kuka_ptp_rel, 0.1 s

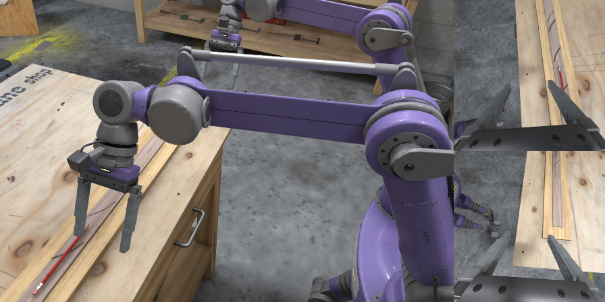R joints 19 31 89 33 96 71, 551 -239 164, -1 55 -83, 100 1 0, 80. L joints 4 24 90 150 -83 89, 548 337 169, 0 50 -87, 100 0 0, 80. Torso joints 315. Camera 249 623 708, 21 -72 -66, -94 -33 6

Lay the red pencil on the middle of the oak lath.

L: PTP_REL {A1 0.08, A2 -0.30, A3 0.07, A4 0.01, A5 0.04, A6 -0.07}
